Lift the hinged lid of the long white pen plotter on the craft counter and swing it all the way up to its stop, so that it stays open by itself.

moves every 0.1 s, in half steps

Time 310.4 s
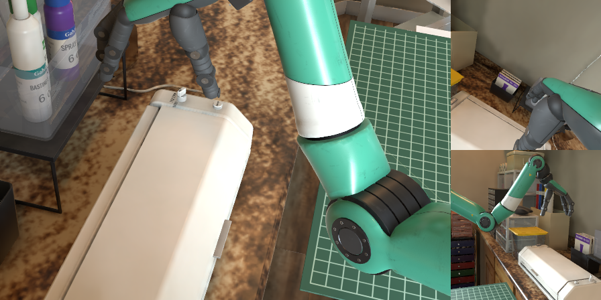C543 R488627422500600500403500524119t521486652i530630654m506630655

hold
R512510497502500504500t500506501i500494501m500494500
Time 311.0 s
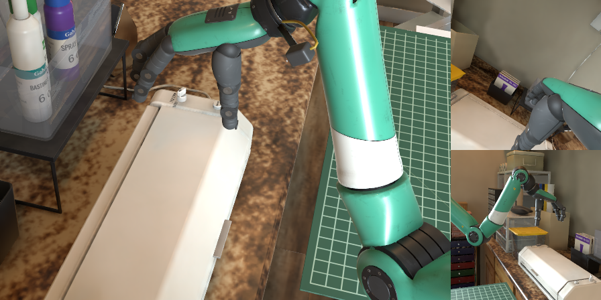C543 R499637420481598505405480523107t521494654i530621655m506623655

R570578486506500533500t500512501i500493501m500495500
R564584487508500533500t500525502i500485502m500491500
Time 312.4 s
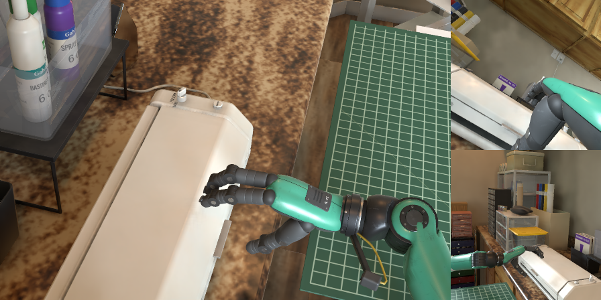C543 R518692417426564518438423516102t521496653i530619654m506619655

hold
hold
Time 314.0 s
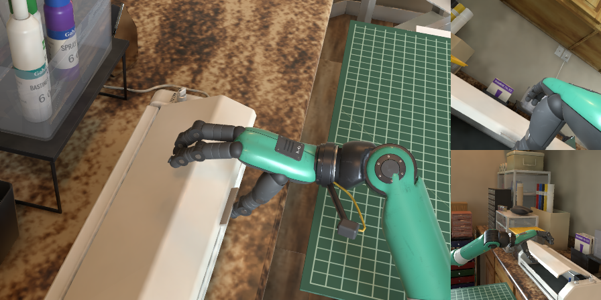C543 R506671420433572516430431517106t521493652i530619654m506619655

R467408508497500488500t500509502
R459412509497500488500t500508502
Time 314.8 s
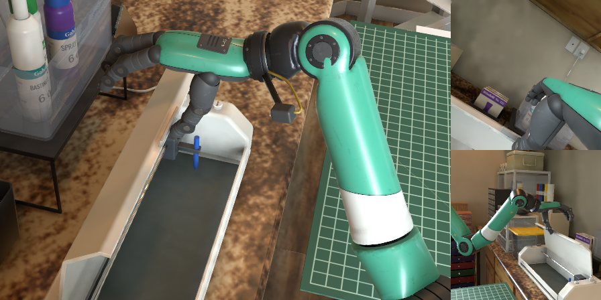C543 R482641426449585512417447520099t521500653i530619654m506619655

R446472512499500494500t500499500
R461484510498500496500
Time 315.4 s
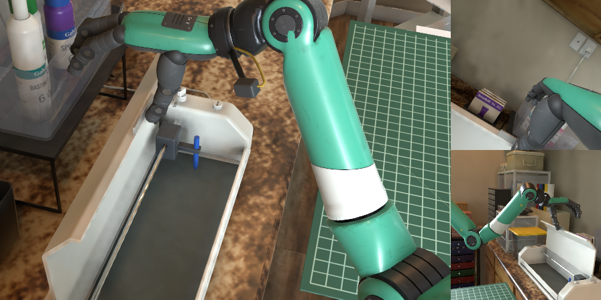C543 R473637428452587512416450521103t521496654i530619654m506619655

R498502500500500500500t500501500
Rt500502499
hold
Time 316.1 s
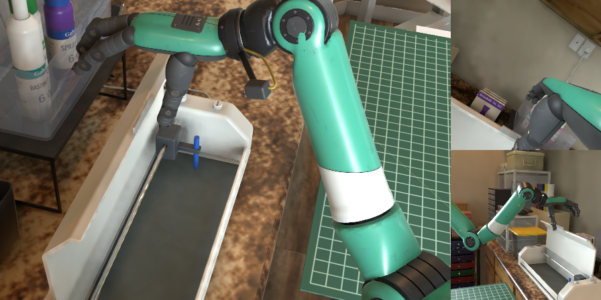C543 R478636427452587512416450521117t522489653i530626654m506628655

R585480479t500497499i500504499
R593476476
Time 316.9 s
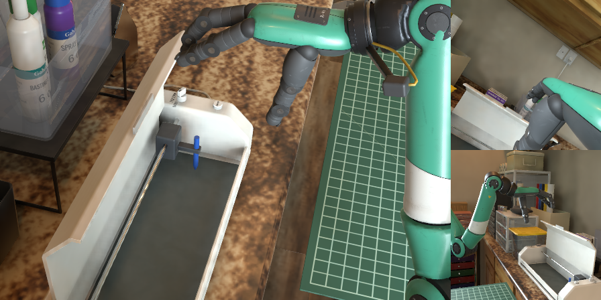C543 R513625418451586513416449521119t522486652i530630654m506630655

R508494499
hold
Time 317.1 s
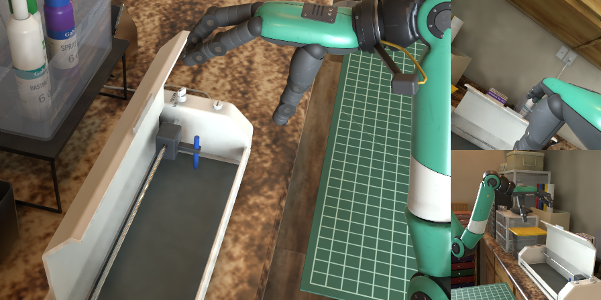C543 R514625418451586512416450521119t522486652i530630654m506630655

hold
hold
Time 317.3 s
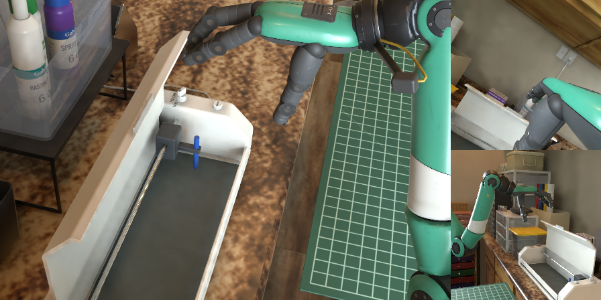C543 R514625418451587512416450521119t522486652i530630654m506630655

hold
hold
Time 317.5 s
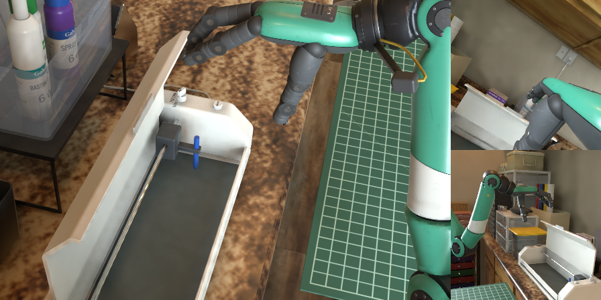C543 R514625418452587512416450521119t522486652i530630654m506630655

hold
hold
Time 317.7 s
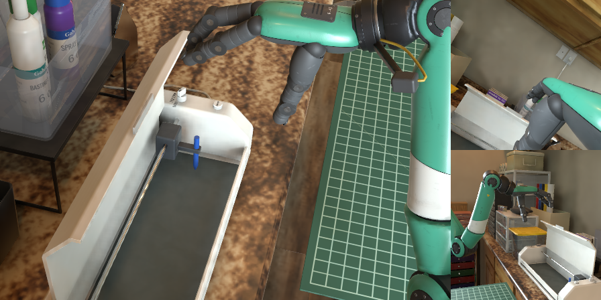C543 R514625418452587512416450521119t522486652i530630654m506630655

hold
hold
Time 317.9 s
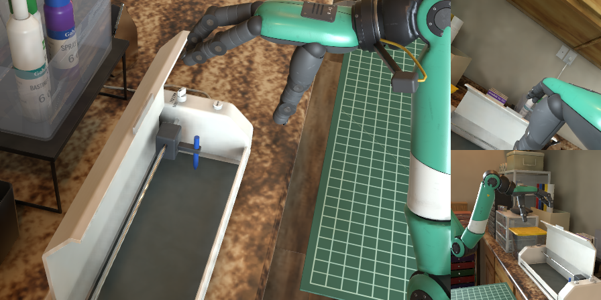C543 R514625418452587512416450521119t522486652i530630654m506630655

done
